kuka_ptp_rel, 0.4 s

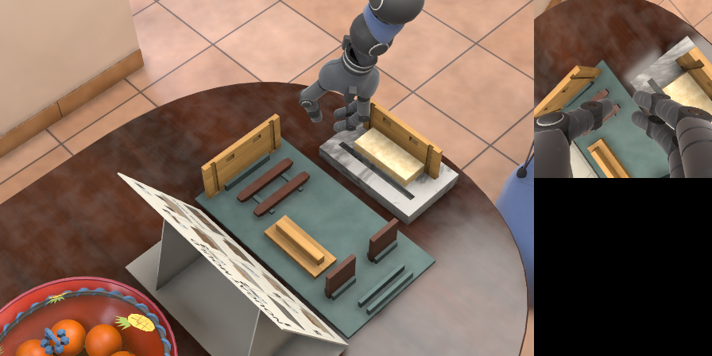R joints 116 10 -130 100 -65 8 19, 805 -60 156, 19 -23 -95, -88 38 -27, 24, tips 0 -24 176, 15 22 178, -15 22 178. Torso joints 662. Camera 1317 983 1469, -21 -58 -79, -92 39 -5

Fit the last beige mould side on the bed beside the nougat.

PTP_REL {A1 -3.25, A2 7.86, A3 4.05, A4 -0.99, A5 3.61, A6 -6.05, A7 6.39}
GRIP(23.7)
